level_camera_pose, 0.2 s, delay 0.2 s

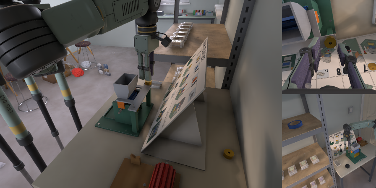R 15 269 561, 0 100 -1, 53 1 85, 35. Base. Camera 435, -3 54 84, 100 5 0
R504567390500600499553501585035 B500500500

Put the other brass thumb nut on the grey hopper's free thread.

R506553382503600495515504599035
